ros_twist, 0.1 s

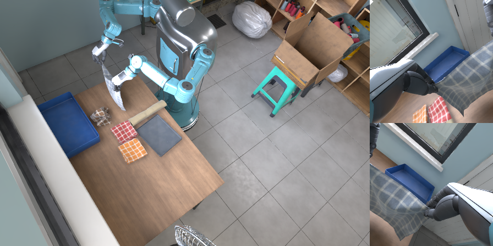R 552 -126 277, 8 8 -99, 100 -4 8, 0, tips 16 39 125, 24 48 125, 5 48 126. L 561 84 277, 8 -10 -99, -100 4 -9, 0, tips 15 -42 125, 17 -53 126, 4 -49 125. Base. Camera 932 908 1505, -39 -31 -87, -78 61 13

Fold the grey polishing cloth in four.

right_twist: {linear: {x: 0.000, y: 0.000, z: 0.000}, angular: {x: 0.00, y: 0.00, z: 0.00}}
right_gripper: {position: 0.000}
right_thumb: {thumb_x: 0.000, thumb_y: 0.000, thumb_z: 0.000}
right_index: {index_x: 0.000, index_y: 0.000, index_z: 0.000}
right_middle: {middle_x: 0.000, middle_y: 0.000, middle_z: 0.000}
left_twist: {linear: {x: 0.000, y: 0.000, z: 0.000}, angular: {x: 0.00, y: 0.00, z: 0.00}}
left_gripper: {position: 0.000}
left_thumb: {thumb_x: 0.000, thumb_y: 0.000, thumb_z: 0.000}
left_index: {index_x: 0.000, index_y: 0.000, index_z: 0.000}
left_middle: {middle_x: 0.000, middle_y: 0.000, middle_z: 0.000}
cmd_vel: {linear: {x: 0.000, y: 0.000}, angular: {z: 0.00}}
